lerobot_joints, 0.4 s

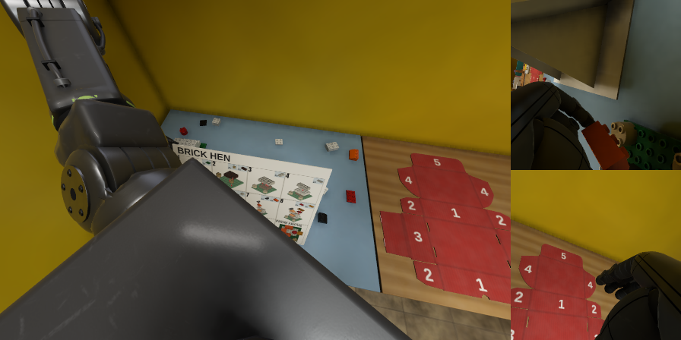R joints -3 115 17 119 -84 58 -140, 461 -331 1262, 0 0 -100, 100 0 0, 81, tips 13 -10 103, 18 89 104, 3 90 105, -11 90 102, -24 88 86. L joints -46 114 -54 91 -134 -63 143, 197 522 922, 45 2 -89, -2 100 1, 30, tips 13 -9 105, 12 -67 105, 5 -38 54, -9 -36 48, -18 -34 44. Torso joints 836. Base. Head 40 61. Camera 102 43 1488, 36 31 -88, 65 -76 0
{"right_j1.pos": -3.1, "right_j2.pos": 115.3, "right_j3.pos": 16.8, "right_j4.pos": 119.2, "right_j5.pos": -84.4, "right_j6.pos": 58.4, "right_j7.pos": -139.9, "right_grip.pos": 100, "right_thumb_x.pos": 12.5, "right_thumb_y.pos": -10.4, "right_thumb_z.pos": 103.3, "right_index_x.pos": 17.7, "right_index_y.pos": 89.0, "right_index_z.pos": 104.3, "right_middle_x.pos": 3.3, "right_middle_y.pos": 89.6, "right_middle_z.pos": 105.3, "right_ring_x.pos": -10.5, "right_ring_y.pos": 89.9, "right_ring_z.pos": 102.2, "right_little_x.pos": -23.7, "right_little_y.pos": 87.8, "right_little_z.pos": 85.8, "left_j1.pos": -46.2, "left_j2.pos": 113.8, "left_j3.pos": -53.8, "left_j4.pos": 91.5, "left_j5.pos": -133.7, "left_j6.pos": -63.0, "left_j7.pos": 142.6, "left_grip.pos": 37, "left_thumb_x.pos": 12.6, "left_thumb_y.pos": -9.5, "left_thumb_z.pos": 104.5, "left_index_x.pos": 12.3, "left_index_y.pos": -66.5, "left_index_z.pos": 105.1, "left_middle_x.pos": 5.3, "left_middle_y.pos": -37.8, "left_middle_z.pos": 54.1, "left_ring_x.pos": -8.6, "left_ring_y.pos": -35.8, "left_ring_z.pos": 48.1, "left_little_x.pos": -18.1, "left_little_y.pos": -34.3, "left_little_z.pos": 43.9, "t1.pos": 836.2, "forward.pos": 0.0, "left.pos": 0.0, "turn_left.pos": 0.0, "pan.pos": 40.4, "tilt.pos": 61.3}

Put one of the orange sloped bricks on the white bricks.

{"right_j1.pos": -3.2, "right_j2.pos": 115.3, "right_j3.pos": 16.8, "right_j4.pos": 119.2, "right_j5.pos": -84.4, "right_j6.pos": 58.4, "right_j7.pos": -139.9, "right_grip.pos": 100, "right_thumb_x.pos": 12.5, "right_thumb_y.pos": -10.3, "right_thumb_z.pos": 103.3, "right_index_x.pos": 17.8, "right_index_y.pos": 89.0, "right_index_z.pos": 104.3, "right_middle_x.pos": 3.3, "right_middle_y.pos": 89.6, "right_middle_z.pos": 105.3, "right_ring_x.pos": -10.6, "right_ring_y.pos": 89.9, "right_ring_z.pos": 102.2, "right_little_x.pos": -23.7, "right_little_y.pos": 87.8, "right_little_z.pos": 85.8, "left_j1.pos": -33.3, "left_j2.pos": 118.4, "left_j3.pos": -64.3, "left_j4.pos": 103.3, "left_j5.pos": -108.1, "left_j6.pos": -62.0, "left_j7.pos": 138.3, "left_grip.pos": 18, "left_thumb_x.pos": 12.8, "left_thumb_y.pos": -17.7, "left_thumb_z.pos": 104.1, "left_index_x.pos": 13.6, "left_index_y.pos": -59.3, "left_index_z.pos": 104.5, "left_middle_x.pos": 5.3, "left_middle_y.pos": -37.8, "left_middle_z.pos": 54.0, "left_ring_x.pos": -8.9, "left_ring_y.pos": -35.1, "left_ring_z.pos": 48.5, "left_little_x.pos": -17.8, "left_little_y.pos": -34.4, "left_little_z.pos": 44.0, "t1.pos": 836.2, "forward.pos": 0.0, "left.pos": 0.0, "turn_left.pos": 0.0, "pan.pos": 40.3, "tilt.pos": 61.3}
